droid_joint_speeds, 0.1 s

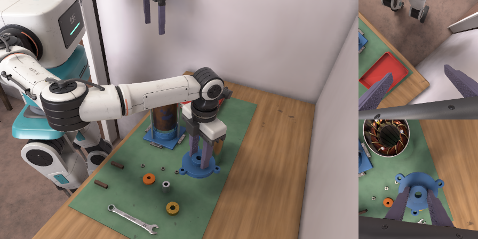R joints 94 47 -96 71 -87 88 -11, 560 -354 152, 0 0 -100, 56 -83 0, 43. L joints 135 57 -116 112 -64 94 -100, 393 273 302, 0 0 -100, -50 87 0, 128. Torso joints 385. Base. Camera 484 -860 737, 2 76 -65, 100 -1 2

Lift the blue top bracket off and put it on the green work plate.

[-0.41, -0.08, -0.05, -0.38, -0.09, -0.42, -0.29, 0.74, 0.00, 0.00, 0.00, 0.00, 0.00, 0.00, 0.00, 0.00, 0.000, 0.000, 0.000, 0.00]
